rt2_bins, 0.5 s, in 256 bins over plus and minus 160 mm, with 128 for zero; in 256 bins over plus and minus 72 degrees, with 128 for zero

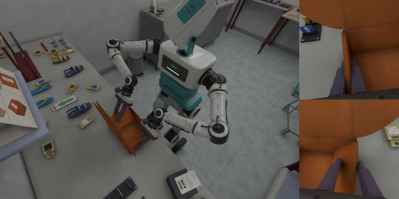R 537 -80 903, 59 14 -79, -1 -98 -18, 42. L 550 142 855, 67 0 -74, -1 -100 -1, 9. Base. Camera 777 431 1730, -47 -45 -76, -74 67 6

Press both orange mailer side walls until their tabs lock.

0 131 130 118 111 125 128 165 128 128 128 128 128 128 255 128 128 128
